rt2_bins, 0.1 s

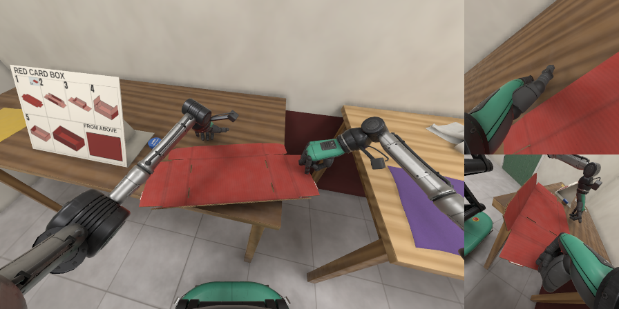R 490 -263 814, 0 10 -100, 10 99 10, 0, tips 21 44 80, 17 48 124, 6 43 75, -10 40 66, -23 39 60. L 610 86 817, -15 -1 -99, -99 -6 15, 0, tips 84 -86 71, 23 -80 105, 5 -85 111, -13 -79 106, -34 -99 105. Base. Head 0 42. Camera 132 0 1306, 66 0 -75, 0 -100 0

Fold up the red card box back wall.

0 128 128 128 128 128 128 255 128 128 128 128 128 128 128 128 128 128 128 128 128 128 128 128 128 128 128 128 128 241 132 134 125 128 128 128 128 128 128 128 128 128 128 128 128 128 128 128 128 128
